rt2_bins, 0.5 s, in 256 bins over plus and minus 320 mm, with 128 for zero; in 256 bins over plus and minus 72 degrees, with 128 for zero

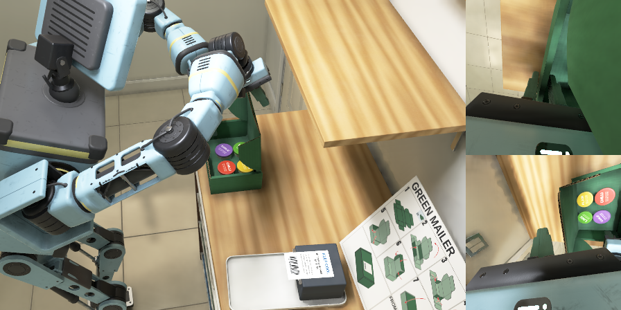R 606 17 287, 50 -2 -87, -87 4 -50, 0. L 485 176 46, 7 0 -100, -5 -100 0, 20. Base. Camera 325 -985 1188, 13 67 -73, 98 -18 1

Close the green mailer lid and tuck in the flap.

0 126 128 128 128 130 128 255 129 128 126 128 128 127 255 128 128 128
